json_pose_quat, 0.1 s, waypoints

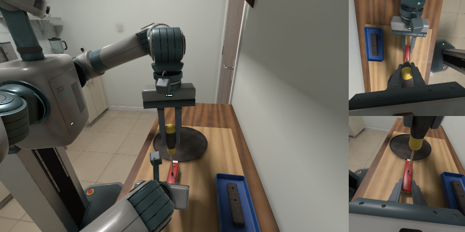R 473 -276 50, 19 68 -71, 96 -26 0, 30. L 484 -238 208, 0 0 -100, -100 5 0, 29. Base. Camera 455 -623 505, 9 87 -49, 99 -12 -2
{"right": {"position": [0.473, -0.276, 0.050], "rotation": [0.231, -0.735, -0.561, -0.304], "gripper": 0.030}, "left": {"position": [0.484, -0.238, 0.208], "rotation": [0.001, -0.690, 0.724, 0.000], "gripper": 0.029}, "base": [0.000, 0.000, 0.000]}

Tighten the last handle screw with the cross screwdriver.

{"right": {"rotation": [0.230, -0.736, -0.560, -0.304], "gripper": 0.019}, "left": {"position": [0.483, -0.237, 0.205], "rotation": [0.001, -0.366, 0.931, 0.000], "gripper": 0.000}}
